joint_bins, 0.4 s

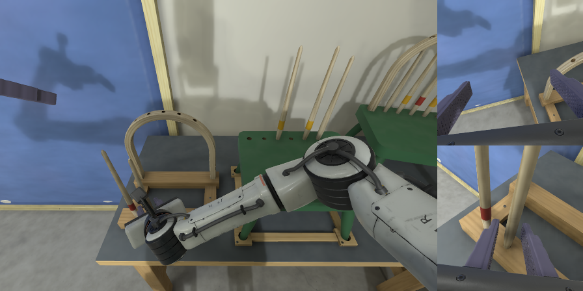R joints 78 -9 -119 87 19 -57 -80, 473 203 77, 64 44 -63, 57 -82 0, 36. L joints 84 88 -61 113 -97 64 20, 532 413 401, 76 -10 -65, -14 -99 0, 128. Torso joints 328. Base. Head 0 42. Camera 154 0 603, 74 0 -67, 0 -100 0

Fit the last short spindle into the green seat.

126 125 128 118 129 134 125 72 128 128 128 128 128 128 128 255 128 128 128 128 128 128
